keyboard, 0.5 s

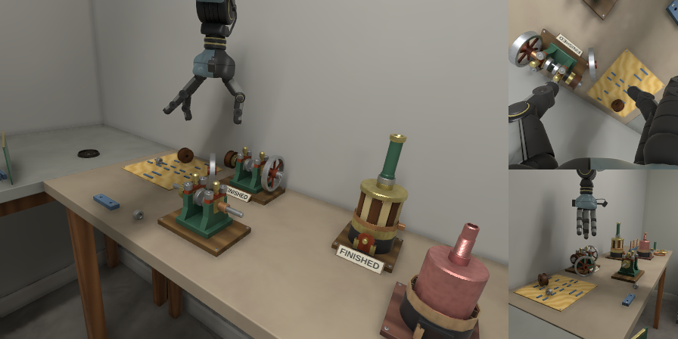R -105 165 833, 1 100 0, -100 1 0, 119, tips 0 -72 176, 30 122 159, 0 71 178, -30 125 157. Base. Camera 1253, 3 36 93, 100 -9 0

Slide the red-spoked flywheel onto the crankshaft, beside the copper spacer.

> d1 f25 w1 e25 z3
